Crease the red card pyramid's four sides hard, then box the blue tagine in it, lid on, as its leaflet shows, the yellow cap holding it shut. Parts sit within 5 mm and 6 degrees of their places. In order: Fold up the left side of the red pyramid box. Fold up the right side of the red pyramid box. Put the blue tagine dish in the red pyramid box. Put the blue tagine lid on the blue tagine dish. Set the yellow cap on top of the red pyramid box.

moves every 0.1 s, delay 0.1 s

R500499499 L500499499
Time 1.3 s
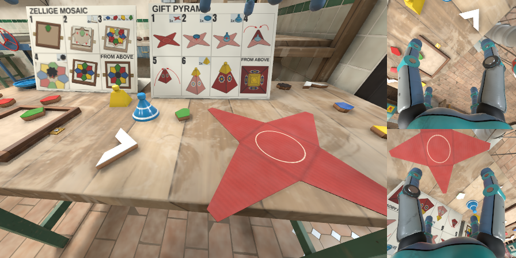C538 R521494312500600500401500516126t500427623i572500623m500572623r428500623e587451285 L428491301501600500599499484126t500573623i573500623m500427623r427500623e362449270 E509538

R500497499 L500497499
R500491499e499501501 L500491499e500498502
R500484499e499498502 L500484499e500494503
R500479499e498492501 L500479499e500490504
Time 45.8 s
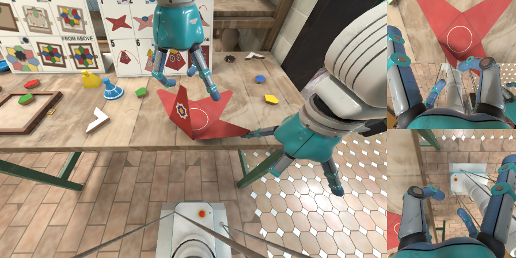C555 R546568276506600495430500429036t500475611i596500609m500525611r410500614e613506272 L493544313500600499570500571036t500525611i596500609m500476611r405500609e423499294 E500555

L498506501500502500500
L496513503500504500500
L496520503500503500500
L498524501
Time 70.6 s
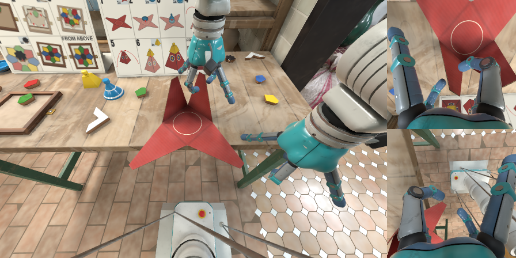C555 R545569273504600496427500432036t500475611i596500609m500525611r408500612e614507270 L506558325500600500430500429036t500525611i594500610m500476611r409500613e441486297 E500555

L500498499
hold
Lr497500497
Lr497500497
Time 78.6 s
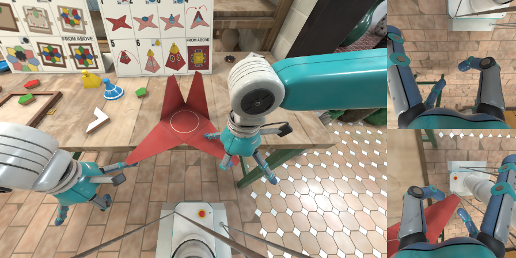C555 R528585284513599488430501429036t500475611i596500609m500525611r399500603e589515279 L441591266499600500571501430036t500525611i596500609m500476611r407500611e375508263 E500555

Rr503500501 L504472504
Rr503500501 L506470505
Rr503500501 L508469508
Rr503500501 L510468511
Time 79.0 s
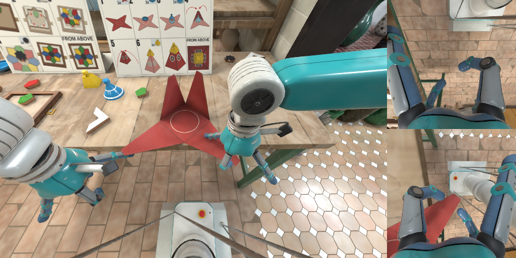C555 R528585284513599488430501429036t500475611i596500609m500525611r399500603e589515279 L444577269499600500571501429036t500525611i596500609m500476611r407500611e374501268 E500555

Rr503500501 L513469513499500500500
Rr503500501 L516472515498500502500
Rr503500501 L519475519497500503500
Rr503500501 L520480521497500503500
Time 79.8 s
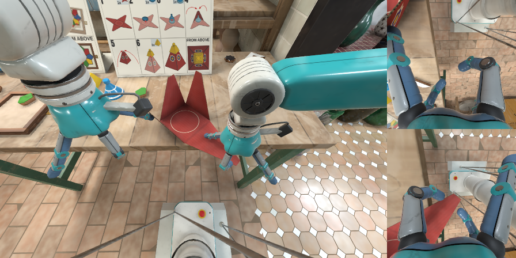C555 R528585284513599488430501429036t500475611i596500609m500525611r399500603e589515279 L459560285494600494571501429036t500525611i596500609m500476611r407500611e391495285 E500555

Rr504500501 L520503521
Rr504500501 L520508521
Rr504500501 L518513518
Rr504500501 L514518515
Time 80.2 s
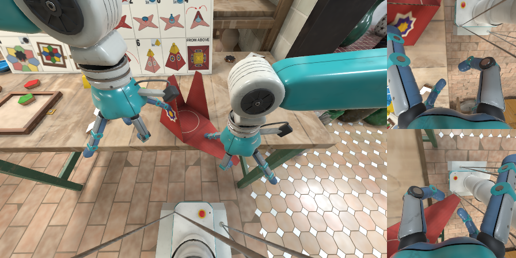C555 R528585284513599488430501429036t500475611i596500609m500525611r399500603e589515279 L468563294494600494571501429036t500525611i596500609m500476611r407500611e400497289 E500555

Rr504500501 L511522511
Rr504500501 L507525507
Rr504500501 L503527503
Rr503500501 L499527500
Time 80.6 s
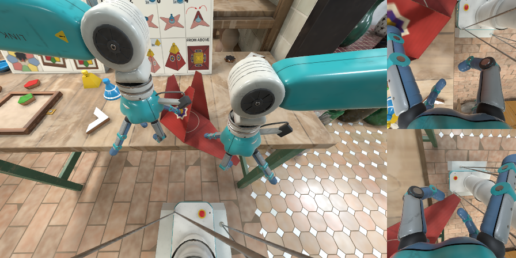C555 R528585284513599488430501429036t500475611i596500609m500525611r399500603e589515279 L472574297494600494571500429036t500525611i596500609m500476611r407500611e405502288 E500555

Rr503500501 L495524495i500500501
Rr503500501 L492519491
Rr504500501 L491514491
Rr504500501 L492510493
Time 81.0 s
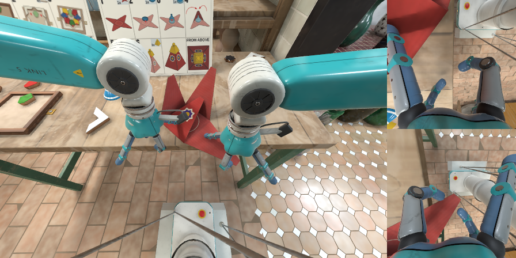C555 R528585284513599488430501429036t500475611i596500609m500525611r399500603e589515279 L470583295494600495571500429036t500525611i598500607m500476611r407500611e405506286 E500555

Rr504500501 L494509495
Rr504500501 L497510496
Rr504500501 L498509497i493500507
Rr504500501 Li491500509
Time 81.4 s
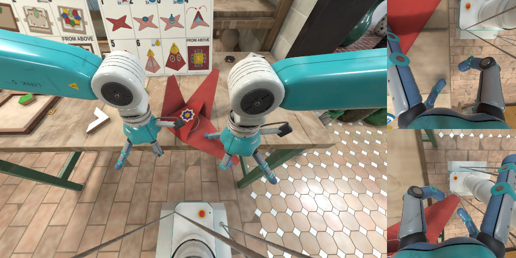C555 R528585284513599489430501429036t500475611i596500609m500525611r399500603e589515279 L468586294497600497571501429036t500525611i604500601m500476611r407500611e402508284 E500555

Rr504500501 L498505499i489500511
Rr504500501 Li488500512
Rr504500501 Li487500512
R500497500r504500501 Li486500513
R498488502r504500501 Li485500513
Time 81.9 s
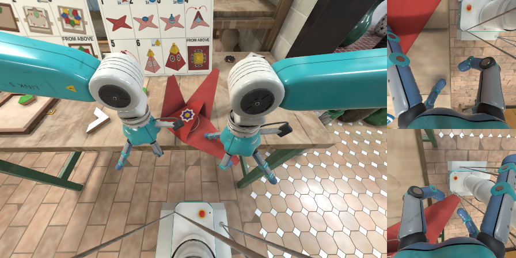C555 R528585284513599488430501429036t500475611i596500609m500525611r399500603e589515279 L468586294498600498571500429036t500525611i603500602m500476611r407500611e402508284 E500555

R497481503r503500501 Li484500513
R497478502r501500500 Li484500513
R501483498 Li484500513
R507490493500500501500r499500499 Li483500513
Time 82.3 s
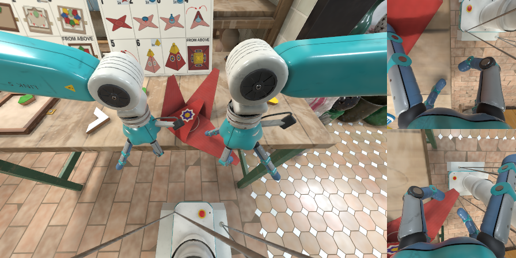C555 R527577285514598487430501429036t500475611i596500609m500525611r405500610e589512282 L469586294498600499571500429036t500525611i601500604m500476611r406500611e402507283 E500555

R516496486501500502500 L497506497i483500513
R524501478502500502500r498500498 Li482500513
R530503471503500503500
R534503467504500503500r498500498
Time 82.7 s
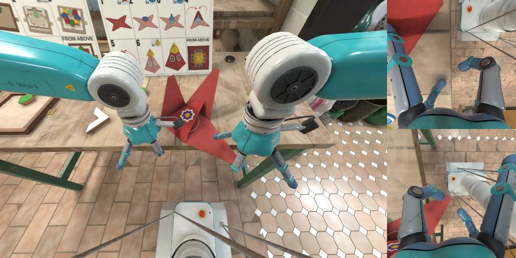C555 R535576277511599489430500429036t500475611i596500609m500525611r406500611e601512276 L469586294498600499571500429036t500525611i601500604m500476611r406500611e402508283 E500555

R533504469503500503500 Li480500514
R526506475502500502500r498500498 Li481500514
R519511482502500502500 Li480500514
R515517485r498500498 Li480500514
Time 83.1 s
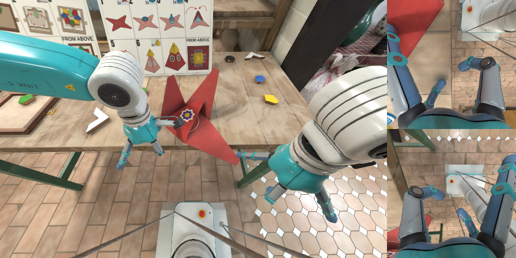C555 R547579265507600494430500429036t500475611i596500609m500525611r407500612e614511266 L469585295499600499571500429036t500525611i599500605m500476611r406500611e402507284 E500555

R510522490501500501500r498500498
R504526497502500501500 Li479500515r497500497
R498527502502500502500r498500498 Li478500515
R495527504502500502500r498500498
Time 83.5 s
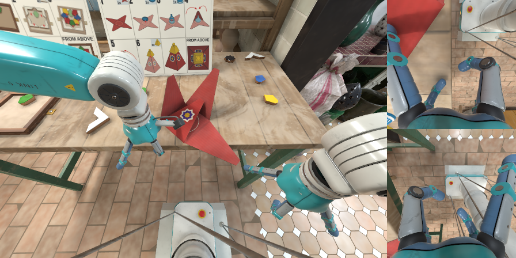C555 R551588261505600496430501429036t500475611i596500609m500525611r409500613e616514261 L469585295499600499571500429036t500525611i599500605m500476611r406500611e402507284 E500555

R493523506502500502500
R490516509502500502500 Li477500516
R488509512502500502500r496500497 Li476500516
R486503513502500502500 Li476500517
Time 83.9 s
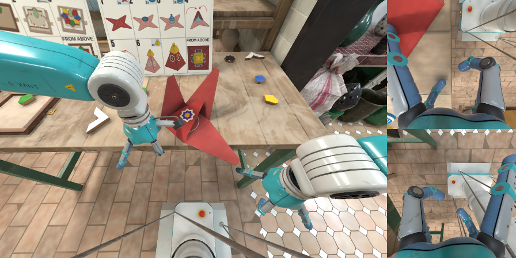C555 R547599265502600499430500429036t500475611i596500609m500525611r410500614e611519260 L469585295499600499571500429036t500525611i599500605m500476611r406500611e402507284 E500555

R489500510 Li475500517
R495499505r497500497
R500494501r497500497 Li474500518
R500486500500500501500r497500497
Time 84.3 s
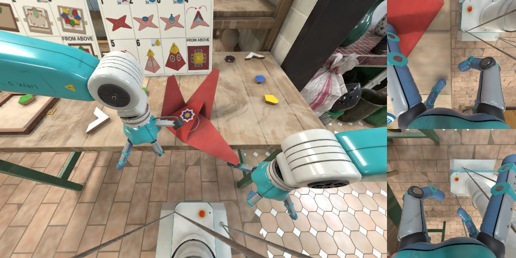C555 R544600268501600500430501429036t500475611i596500609m500525611r407500611e609519262 L469585295499600499571500429036t500525611i600500605m500476611r406500611e402507284 E500555

R500480500 Li473500519
R500477500r497500497 Li472500519
R499475501r497500497
R498474502
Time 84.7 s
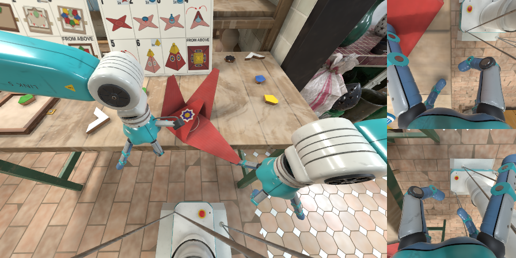C555 R544592268500600500430500429036t500475611i596500609m500525611r407500612e611516263 L469585295498600499571500429036t500525611i600500605m500476611r406500611e402507284 E500555

R497473503 Li471500519
R495471505 Li470500520
R493469507r495500496
R490468509r495500495 Li469500520
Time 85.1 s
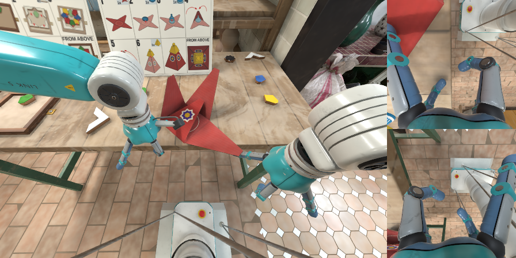C555 R542579270500600500430500429036t500475611i596500609m500525611r408500612e612511268 L469585295499600499571500429036t500525611i600500605m500476611r406500611e402507284 E500555

R487469512499500499500r495500495 Li468500520
R484471514498500498500r495500495 Li467500521
R482475517498500497500 Li466500521
R481480518497500497500r495500495
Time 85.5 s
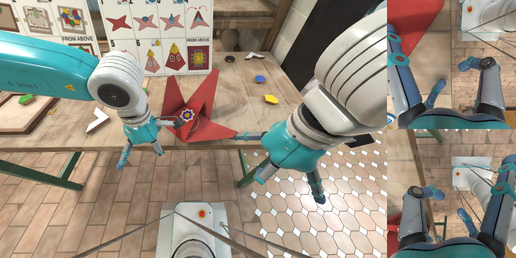C555 R536566276502600499430500429036t500475611i596500609m500525611r406500611e605507277 L469585295499600499571500429036t500525611i599500606m500476611r406500611e401507284 E500555

R480484519497500498500r495500495 Li466500520
R479487519498500498500r495500494 Li466500520
R479491520 Li465500520
R478495521499500499500r495500494 Li464500520
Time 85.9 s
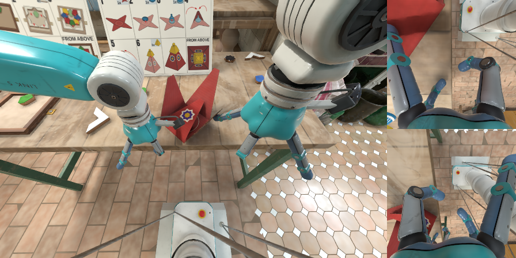C555 R528560283505600495430500429036t500475611i596500609m500525611r405500610e597505283 L469585295499600499571500429036t500525611i598500607m500476611r406500611e401507284 E500555

R479499520 Li464500520
R483502516r496500494 Li464500520
Rr496500494 Li464500520
R504498496r498500496
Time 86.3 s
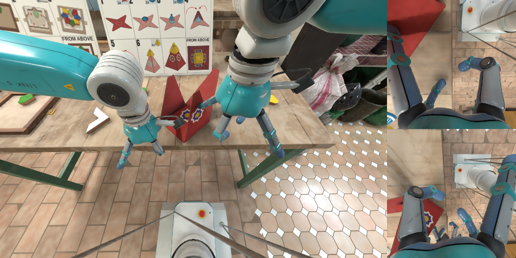C555 R519560292506600494430500429036t500475611i596500609m500525611r404500608e587504288 L469585295499600500571500429036t500525611i597500607m500476611r406500611e402507283 E500555

R515496486r496500495e516504492 Li463500520
R521498480r499500499
R522502479r499500499
R521506479
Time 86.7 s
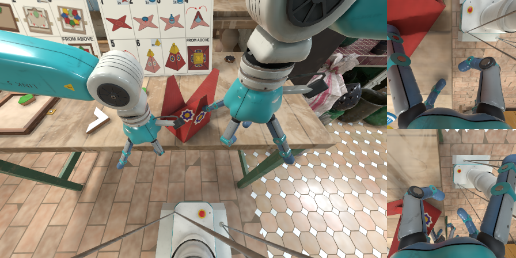C555 R525559287506600495430500429036t500475611i596500609m500525611r404500609e593506285 L469585295499600500571500429036t500525611i597500607m500476611r406500611e401507284 E500555

R519510481 Li462500520
R518513483
R515514485500500500500
R511513489 Li462500520
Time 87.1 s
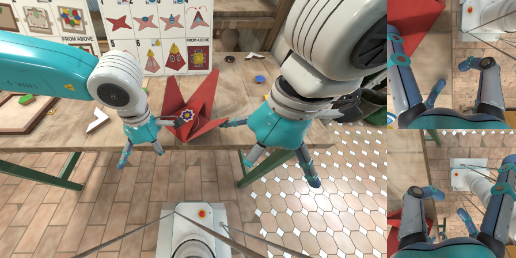C555 R534565278506600495430500429036t500475611i596500609m500525611r405500610e603508278 L469585295499600500571500429036t500525611i597500608m500476611r406500611e401507284 E500555

R507510494
R503504497 Li462500520
hold
R499499500
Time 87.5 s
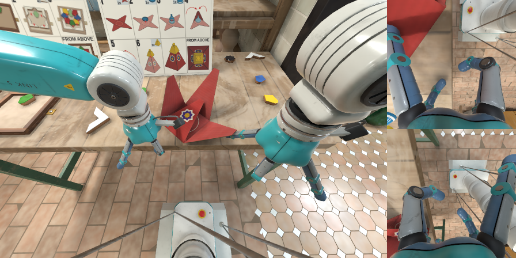C555 R537568275506600495430500429036t500475611i596500609m500525611r405500610e605509276 L469585295499600500571500429036t500525611i597500608m500476611r406500611e401507284 E500555

Li461500520
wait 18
Li461500520
hold
hold
L494501495
L493495494
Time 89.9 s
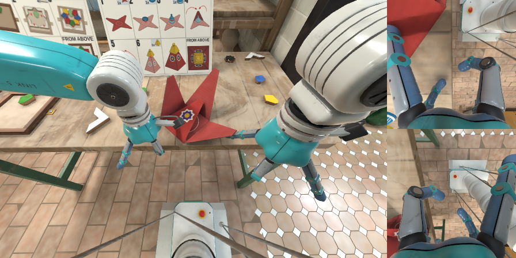C555 R537568275506600495430500429036t500475611i596500609m500525611r405500610e605509276 L469585295499600500571500429036t500525611i596500609m500476611r406500611e401507284 E500555

L491495492
L489497489i470500511
L487498486i480500507
L487497485i489500504
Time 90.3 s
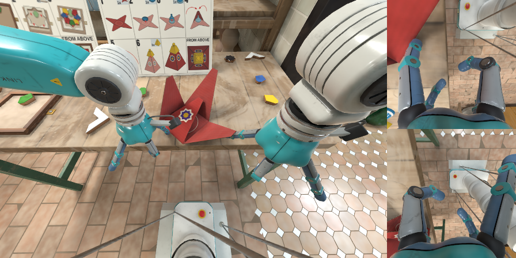C555 R537568275506600495430500429036t500475611i596500609m500525611r405500610e605509276 L466582291496600497571500429036t500525611i569500625m500476611r406500611e398505283 E500555

L489494487i496500502
L492489491i502500500
L497477496i512500495
L500465500i522500489
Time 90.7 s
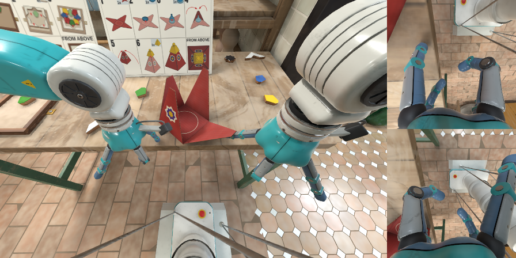C555 R537568275506600495430500429036t500475611i596500609m500525611r405500610e605509276 L462580287495600495571500429036t500525611i564500627m500476611r406500611e395504282 E500555

L501455500i523500488
L500449499
L500449499i511500492r497500497
L500454499i507500494
